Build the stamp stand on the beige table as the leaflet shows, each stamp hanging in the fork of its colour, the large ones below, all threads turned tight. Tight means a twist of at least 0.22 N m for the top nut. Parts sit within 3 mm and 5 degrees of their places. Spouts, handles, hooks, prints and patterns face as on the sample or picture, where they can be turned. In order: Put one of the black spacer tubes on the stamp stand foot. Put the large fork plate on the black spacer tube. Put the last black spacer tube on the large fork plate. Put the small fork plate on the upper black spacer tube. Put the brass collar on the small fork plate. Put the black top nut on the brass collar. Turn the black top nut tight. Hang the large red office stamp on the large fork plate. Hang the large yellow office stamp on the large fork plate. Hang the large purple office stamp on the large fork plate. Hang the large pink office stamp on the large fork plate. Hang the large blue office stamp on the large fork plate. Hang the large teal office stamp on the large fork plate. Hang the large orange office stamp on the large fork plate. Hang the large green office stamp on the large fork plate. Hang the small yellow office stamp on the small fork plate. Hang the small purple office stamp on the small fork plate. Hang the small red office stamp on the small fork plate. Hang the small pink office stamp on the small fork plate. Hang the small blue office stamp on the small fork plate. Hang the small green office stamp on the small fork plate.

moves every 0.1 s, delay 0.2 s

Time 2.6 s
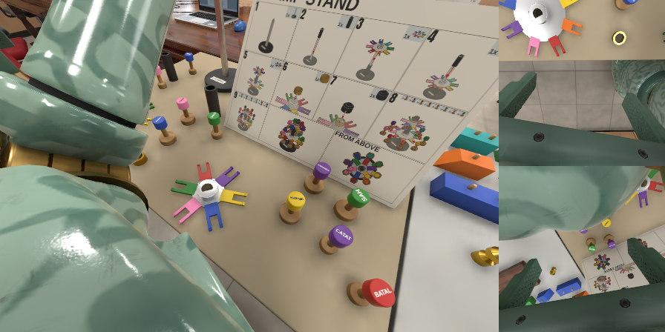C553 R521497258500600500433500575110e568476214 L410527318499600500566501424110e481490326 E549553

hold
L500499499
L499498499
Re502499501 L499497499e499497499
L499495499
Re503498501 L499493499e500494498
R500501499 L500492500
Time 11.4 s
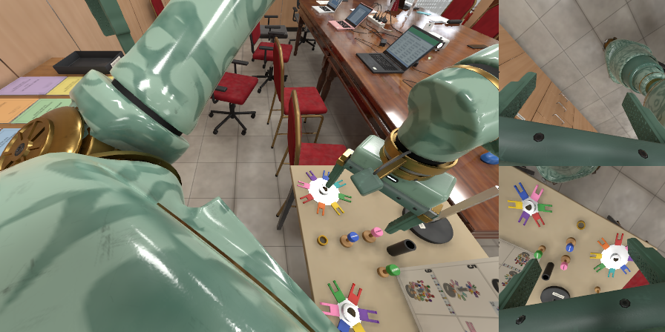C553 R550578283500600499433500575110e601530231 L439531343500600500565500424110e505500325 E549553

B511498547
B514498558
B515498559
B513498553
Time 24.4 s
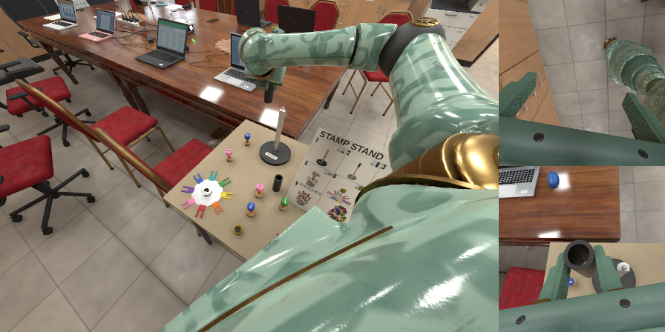C553 R518579396524571567594500466031e573532338 L379531178500600500581501559110e403500243 E463553

R525505487
R517509491
R509512495
R503512498
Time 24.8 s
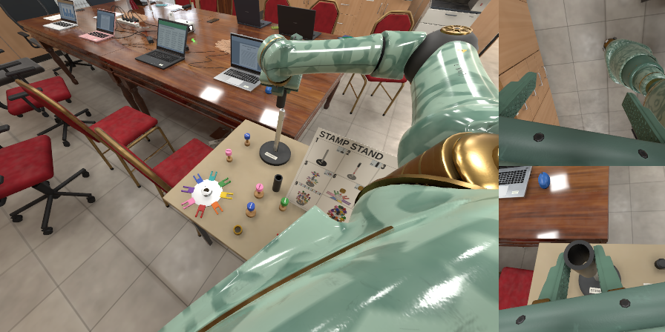C553 R529581390524571567594500466031e584534333 L379531178499600500581501559110e402500243 E463553

R501510499
R500507500
R500504500
hold
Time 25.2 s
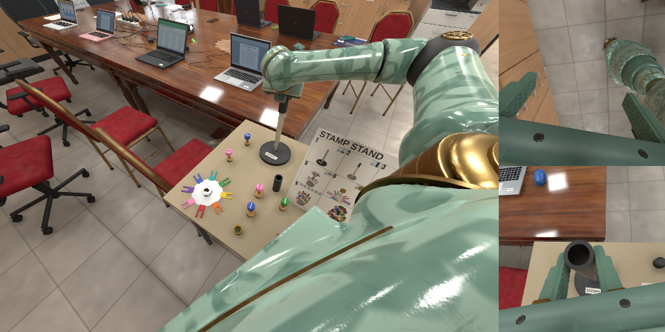C553 R531586389524571566594499466031e586535332 L379531178499600500581501559110e403500243 E463553

R500500499
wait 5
R501499500
hold
hold
R500505499
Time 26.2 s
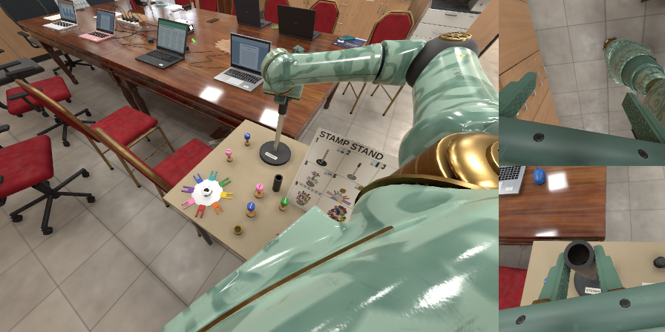C553 R531587389524571566594500466031e586536332 L379531178499600500581501559110e402500243 E463553

R500513499
R500525500
R500536500
R500542499e492510504
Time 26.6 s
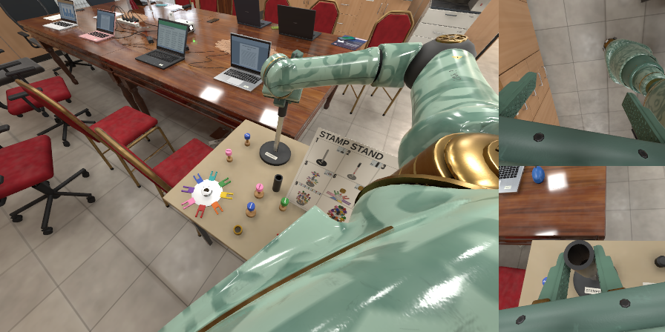C553 R531591389524571567594500466031e586537333 L379531178499600500581501559110e402500243 E463553

R500544499e492510504
R500544500e488513505
R501544500e489515504
R500544500e487516504
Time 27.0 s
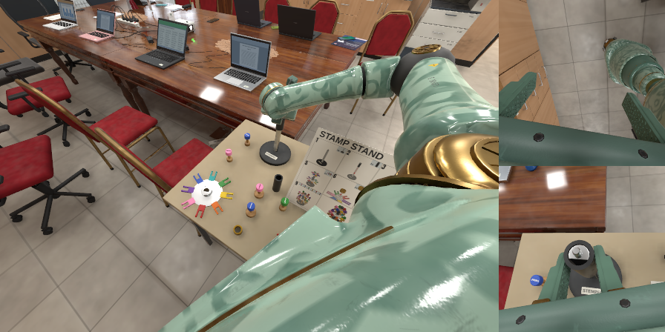C553 R530609389524571567594500466031e583541334 L379530178499600500581501559110e403500243 E463553

R500544499e485517504
R500543499e484517504
R500540499
R500531500
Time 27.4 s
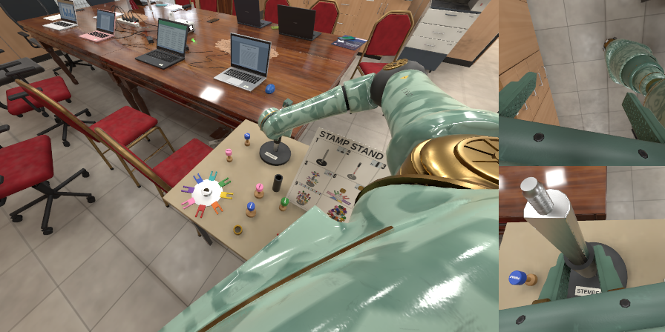C553 R530628389524571567594500466031e577548336 L379530178499600500581501559110e402500243 E463553

R500522500
R500513500
R500507499
hold
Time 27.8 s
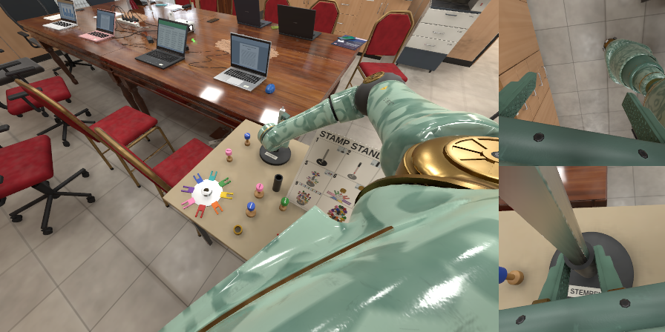C553 R531640389524571567594500466031e571554337 L379530178499600500581501559110e403500243 E463553

hold
R500500500500500500500
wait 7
R500500500500500500513
hold
hold
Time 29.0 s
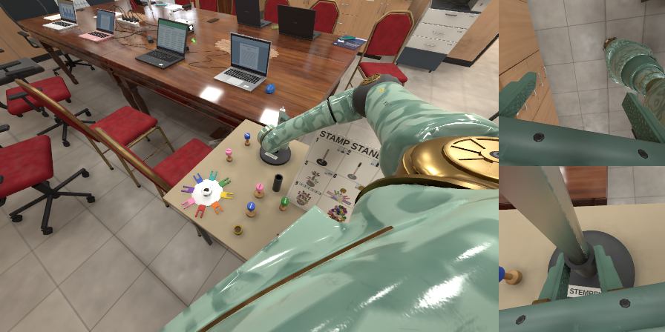C553 R531640389525570567594500466031e571555337 L379530178499600500581501559110e403500243 E463553

hold
R500499499
R499497496
R498493492499500501504
R495487487
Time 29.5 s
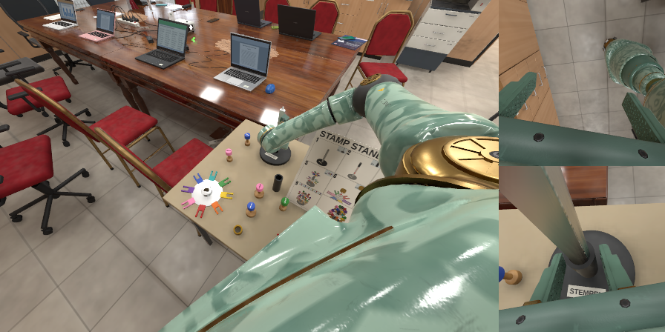C553 R530641389525570567594500466044e571555337 L379530178499600500581501559110e403500243 E463553

R490484481500500500510
R480488476499501500500
R470495472498501501507
R459503469497501501500
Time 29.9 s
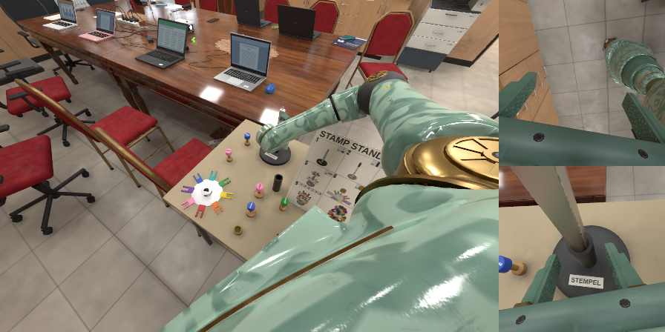C553 R528636384524571566594500466057e572553337 L379530178499600500581501559110e403500243 E463553

R452508467497501501500e457511506
R449510466497502501500
R448509465497502501500
R449510465496501502500
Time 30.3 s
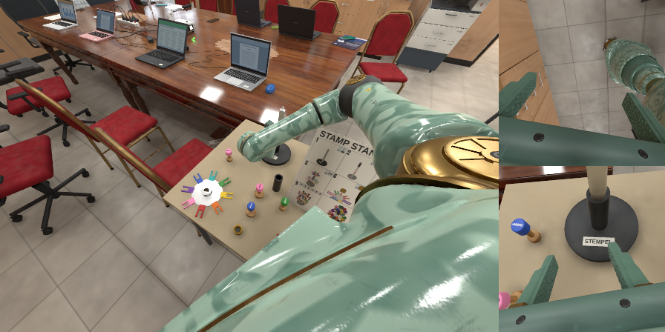C553 R512636371524574563594500465064e560557339 L379530178499600500581501559110e403500243 E463553

R449510465496501502500
R449510465496501502500
R448510464496501501500e448512485
R449509465497502501500
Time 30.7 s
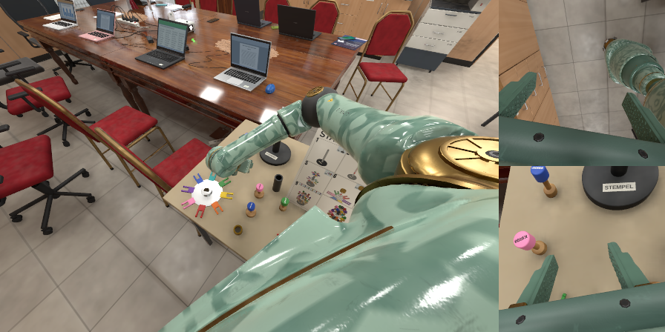C553 R490641356524577559593500462064e540563337 L379530178499600500581501559110e403500243 E463553

R449509466497502502500
R450509466496501502500
R455508469497501502500
R467506477498500502500
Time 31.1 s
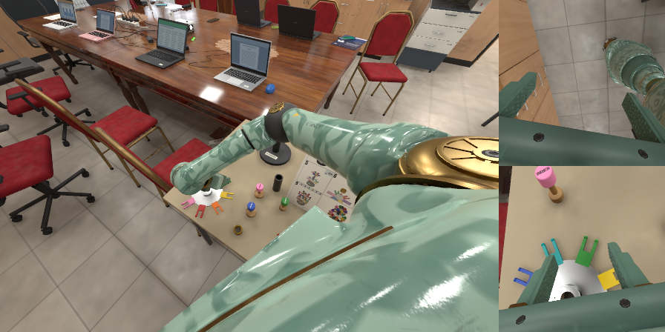C553 R468645341524580554592500460064e518568329 L380530178499600500581501559110e403500243 E463553

R480504486498500501500
R491501494
hold
R500500500
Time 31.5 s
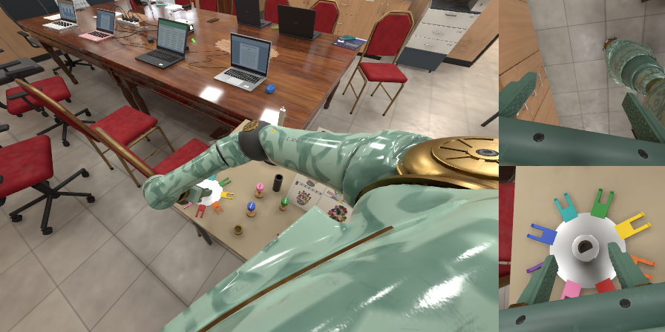C553 R453648331524583551591499459064e505572319 L380530178499600500581501559110e403500243 E463553

hold
R501501500
R504504501
R508510503
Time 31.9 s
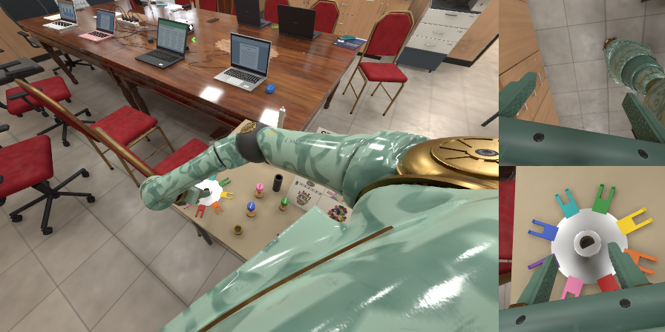C553 R452648331523583551591500459064e504572319 L379530178499600500581501559110e403500243 E463553

R510518507
R509522511
R506518511
R503510506
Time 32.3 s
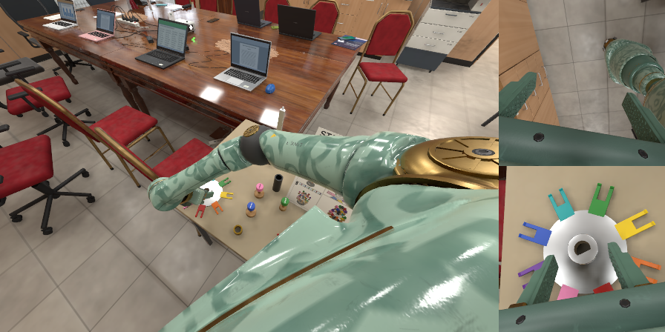C553 R455654333523583551591499459064e506574319 L379530178499600500581501559110e403500243 E463553

R501504502
hold
hold
R500499500500500500466
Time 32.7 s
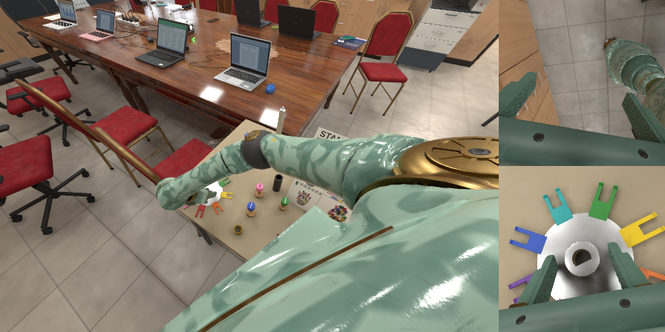C553 R457658335523583551591500459064e507577318 L379530178499600500581501559110e403500243 E463553

hold
hold
hold
hold
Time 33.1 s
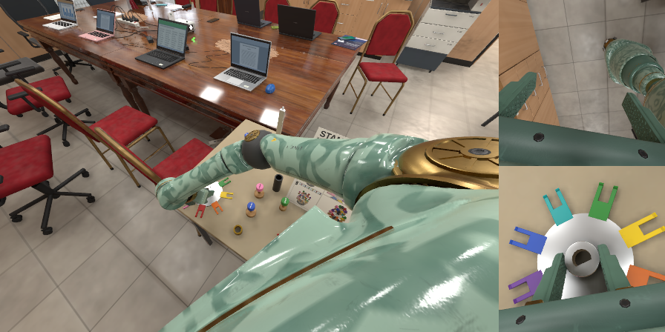C553 R457658335523583551591499459041e507577318 L379530178499600500581501559110e403500243 E463553

hold
R501495500
R501489500
R501475501
R503463502501501500500e506478518
R509452506501503500500
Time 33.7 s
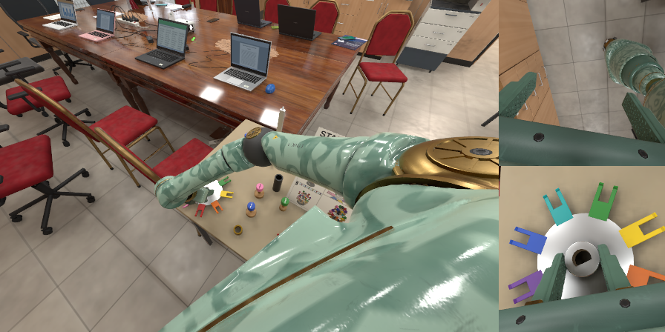C553 R457655335523583551591500459041e508576319 L379530178500600500581501559110e403500242 E463553

R516447510500505500500
R521445513500506500500
R524444515500507499500
R526443516500507499500
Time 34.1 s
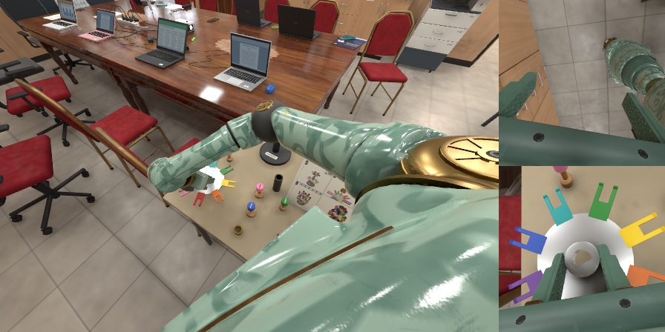C553 R461635338525583550589501455041e513565328 L379530178500600500581501559110e403500242 E463553

R526444517500507499500
R529448519500507499500
R533453521500508499500
R540461525500509500500
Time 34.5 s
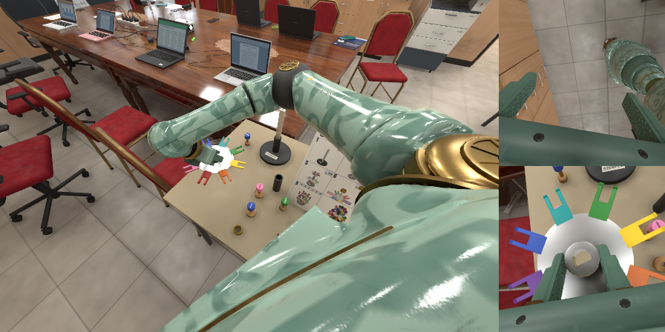C553 R472612345529583547585500447041e522549337 L379530178500600500581501559110e403500242 E463553

R545469528500509500500
R548474530500509499500
R549474532500509499500
R550475532500510500500
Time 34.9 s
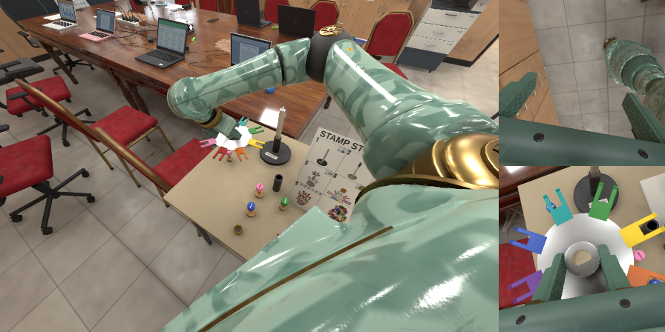C553 R489597356535583543578500437041e538536342 L379530178500600500581501559110e403500242 E463553

R549476531501509500500
R549479532501508499500
R549484532500507499500
R548494531500505499500
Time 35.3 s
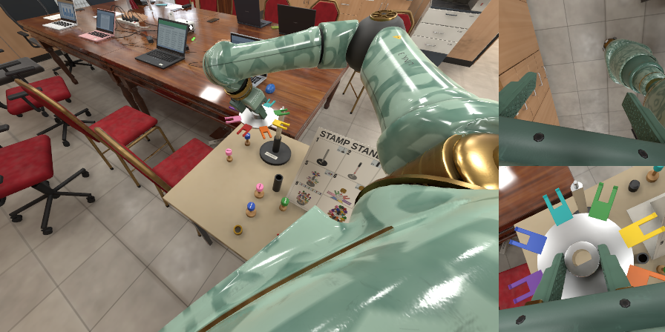C553 R509587370540583539569500428041e557531342 L379530178500600500581501559110e403500242 E463553

R545503529501503500500
R534507522
R522506514
R509502506
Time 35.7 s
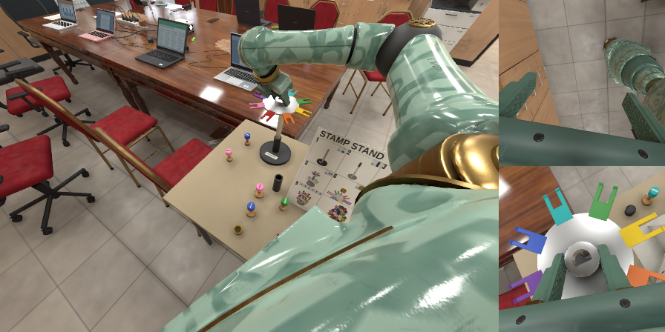C553 R529586383543583536564500423041e572533338 L379530178500600500581501559110e403500242 E463553

hold
R500499500
hold
R500500500
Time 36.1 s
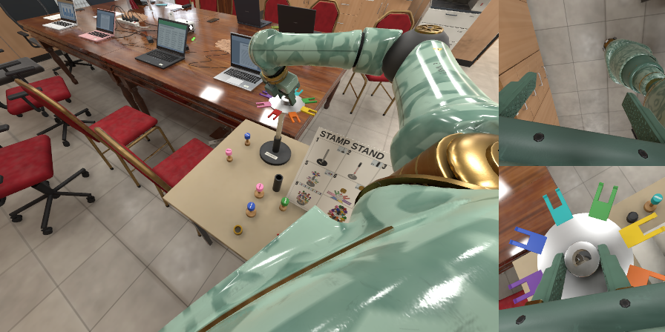C553 R533587385543583536564500423041e576535337 L379530178499600500581501559110e403500242 E463553

R498503502
R497507504
R496513506
R497517506
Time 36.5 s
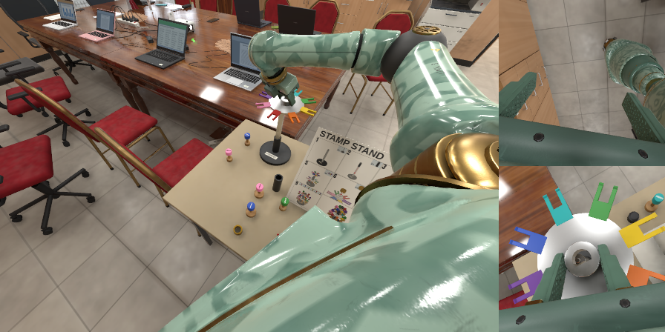C553 R532588386543583536564500423041e576535337 L379530178499600500581501559110e403500242 E463553

R498517504
R499513501
R500508499
R500504499
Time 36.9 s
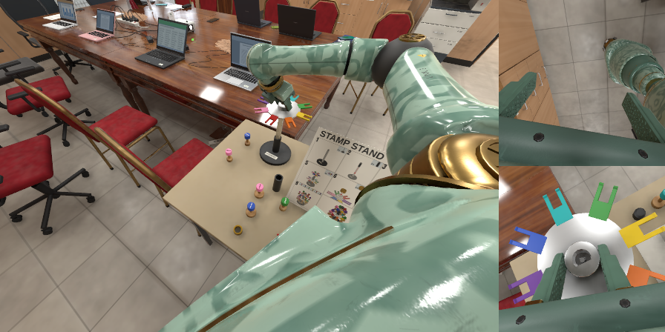C553 R531596388543583536564500423041e573538338 L379530178499600500581501559110e403500242 E463553

R500502499
hold
hold
hold
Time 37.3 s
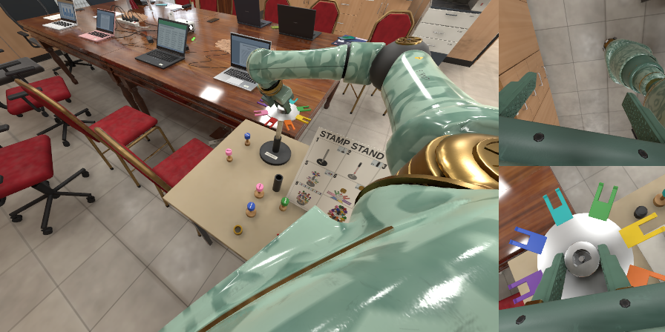C553 R531598388543583536564500423041e573539338 L379530178499600500581501559110e403500242 E463553

R500504499
R501512499
R501524499500500499500
R500533499
R500539499
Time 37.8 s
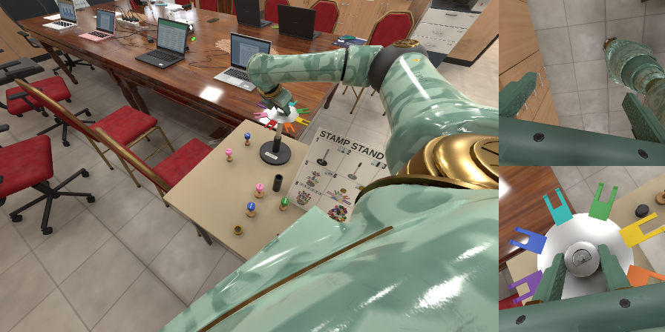C553 R531602388542583536564501423041e573540338 L379530178499600500581501559110e403500242 E463553

R501541499
R501540499
R501537499
R501529499
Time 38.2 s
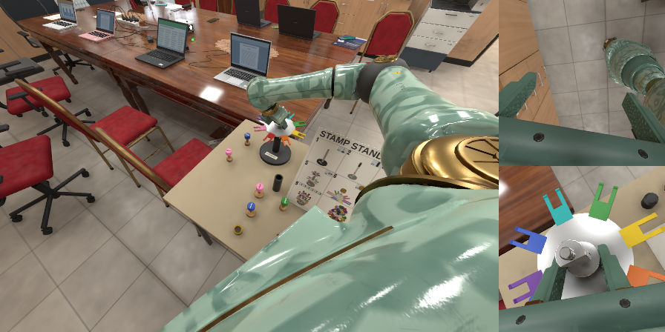C553 R531618388543583536564500423041e569547339 L379530178499600500581501559110e403500242 E463553

R500521499
R501513499
R501506499
R501501500
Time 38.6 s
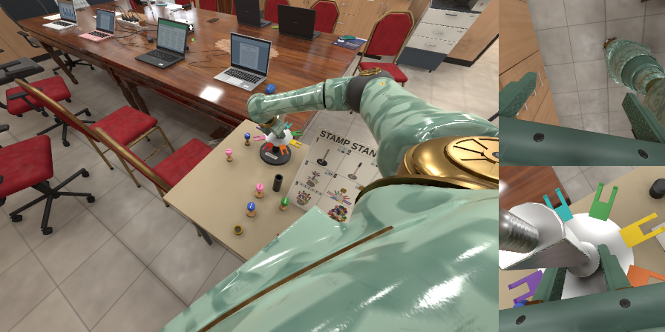C553 R531630388543583536564500423041e566553338 L379530178499600500581501559110e403500242 E463553

hold
hold
hold
R501500499500500500513
hold
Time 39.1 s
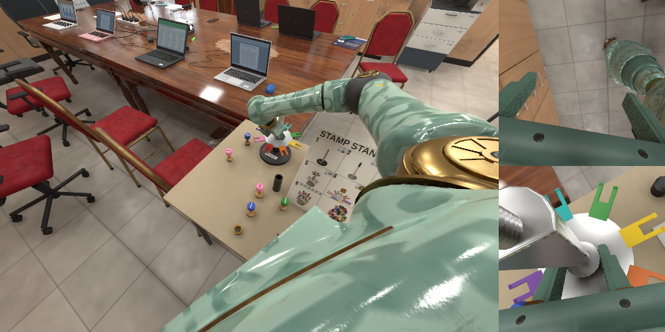C553 R531631388543583536564500423041e566554338 L379530178499600500581501559110e403500242 E463553

hold
hold
R498498499
R497495498
R494489495
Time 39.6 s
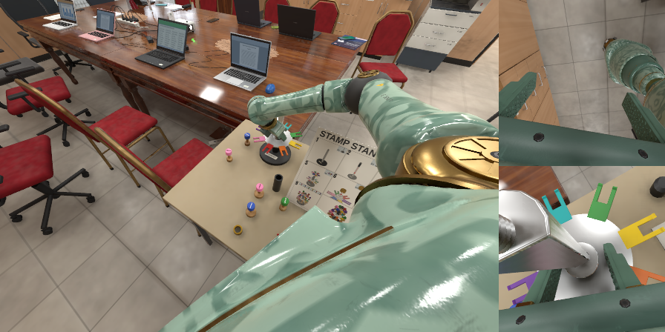C553 R531631388543583536564500423054e566554338 L379530178499600500581501559110e403500242 E463553

R492483492
R488482485499501502500
R486485477498504506500
R488492466496508511500
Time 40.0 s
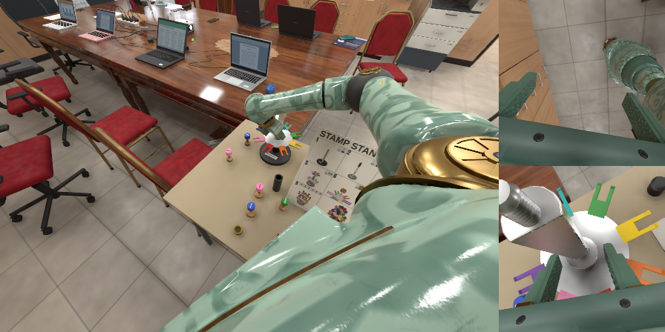C553 R529627386543583536564500423054e566552339 L379530178499600500581501559110e403500242 E463553

R493501454493513516500
R499507446491516520500
R505511442489517521500
R508512442489517520500
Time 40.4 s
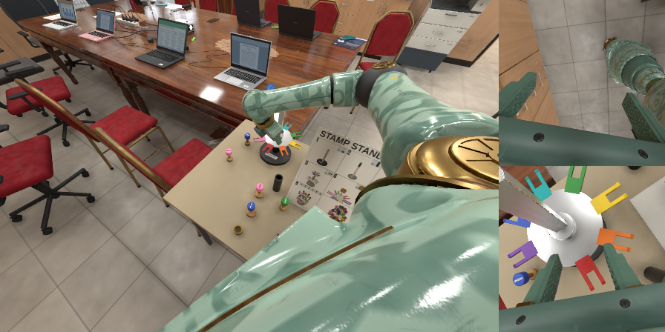C553 R524623373533590527555505417054e572549338 L380530178500600500581501559110e403500242 E463553

R507511444489516519500
R504508453490514516500
R502505467492510510500
R501503481495505506500
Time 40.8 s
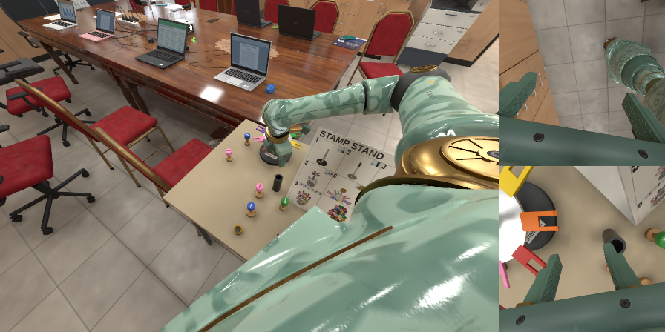C553 R526628349510599508532504405054e588548330 L379530178499600500581501559110e403500242 E463553

R501502492
hold
hold
hold
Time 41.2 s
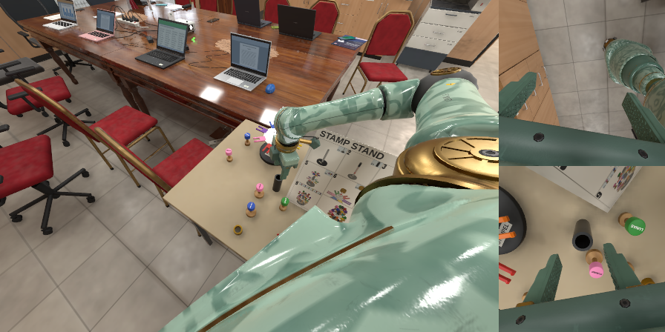C553 R527629339500600500523500403054e594548327 L379530178499600500581501559110e403500242 E463553

R500506500
R500513499
R500522499
R500528500
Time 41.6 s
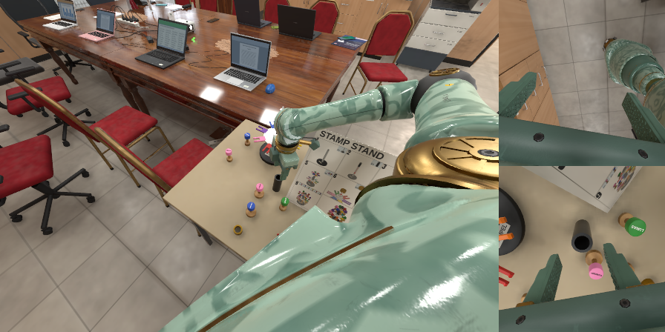C553 R527631339500600500523500403054e593548327 L379530178499600500581501559110e403500243 E463553

R500528500
R500523500
R500515500
R500509499
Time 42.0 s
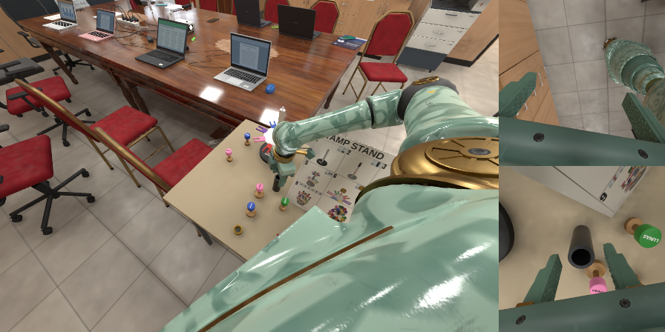C553 R526642339500600500523500403054e590552328 L379530178499600500581501559110e403500242 E463553

R500504499
hold
hold
R500499500500500500466
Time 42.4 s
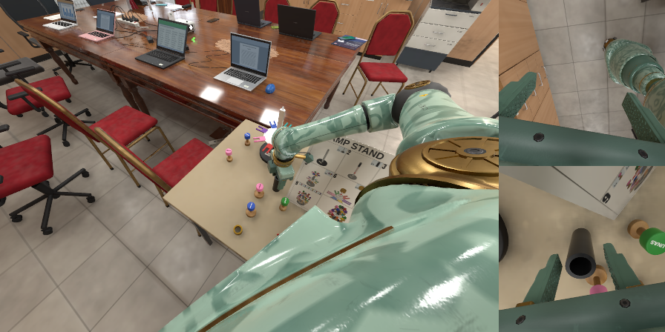C553 R526646339500600500523500403054e589555328 L379530178499600500581501559110e403500242 E463553

hold
hold
hold
hold
hold
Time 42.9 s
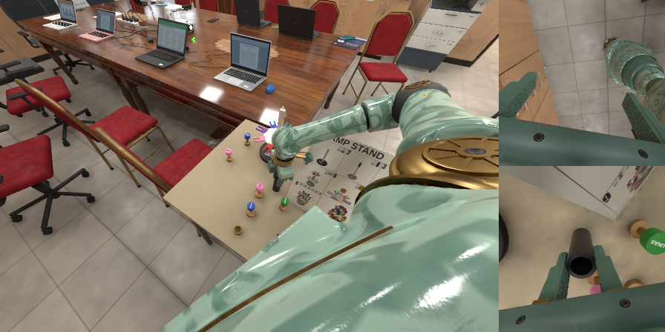C553 R526646339500600500523500403030e589555328 L379530178499600500581501559110e403500242 E463553

R500495500
R500489500
R500476501500501500500
R500464503500502500500
R499454510500505500500
R498449519500508500500
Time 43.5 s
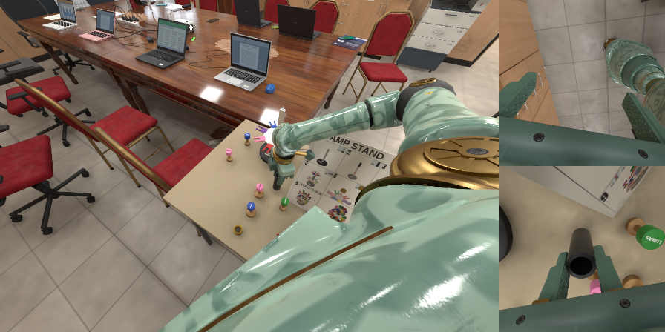C553 R526641339500600500523500403030e590552328 L379530178499600500581501559110e403500242 E463553

R497449527499510500500e501481502
R495450533499512499500
R493453538500513499500
R492454541500514500500
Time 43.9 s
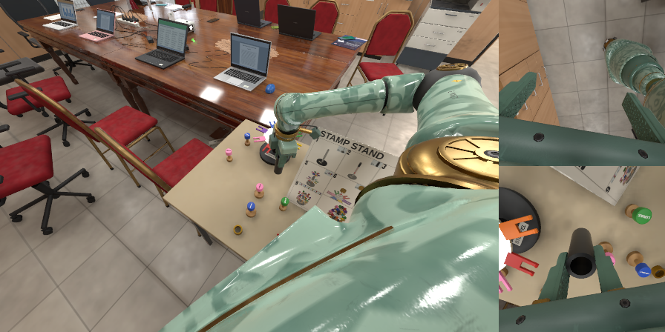C553 R526620347499600500513500401030e593545327 L379530178499600500581501559110e403500243 E463553

R492455542500514500500
R492455543501514500500
R492456542501513500500
R493457542501513500500
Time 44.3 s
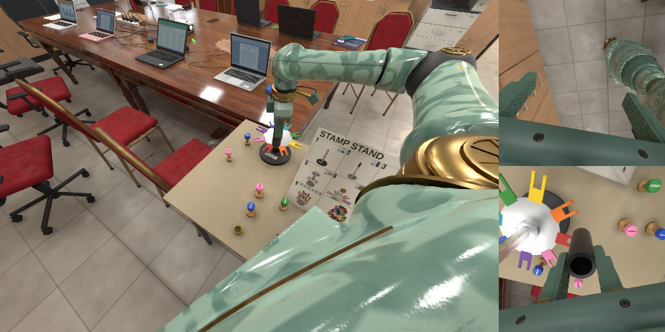C553 R523601364500600499493499400030e588540331 L379530178499600500581501559110e403500243 E463553

R497463542501513500500
R502472541501512500500
R507484533501509500500
R508495522501505499500
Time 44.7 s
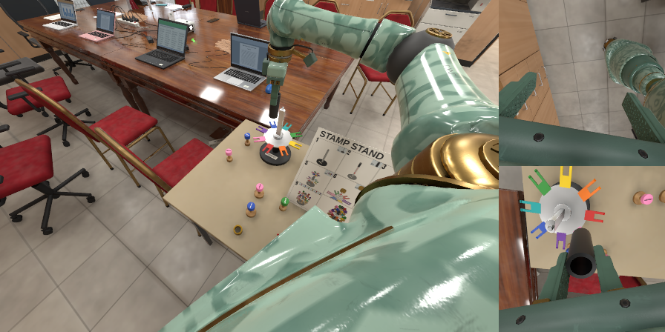C553 R520583382500600500474499404030e577535337 L379530178499600500581501559110e403500243 E463553

R506499511
R502500503500501500500
R500500500
hold
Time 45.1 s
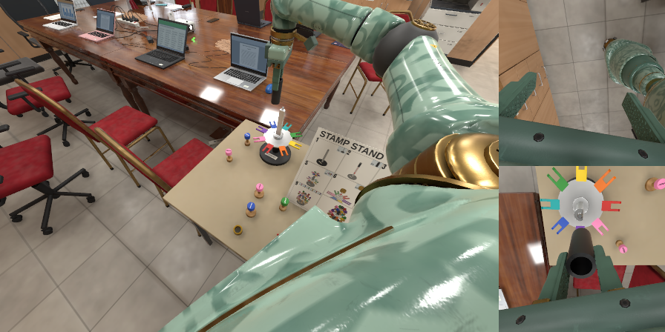C553 R522579392500600500465500406030e571533339 L379530178499600500581501559110e403500242 E463553

R501500499
R504500497
R509500494
R514502490
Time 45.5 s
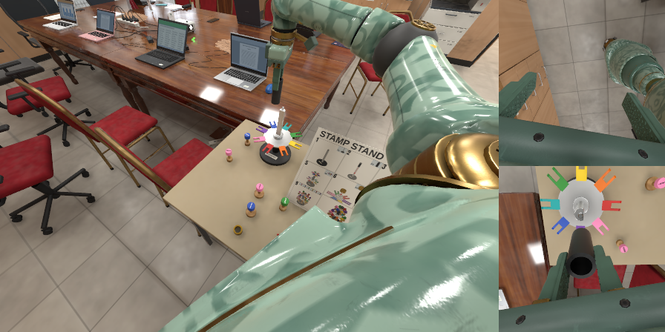C553 R523579392500600500465500406030e571533339 L379530178499600500581501559110e403500242 E463553

R517505488
R513509491
R507512495
R502512498
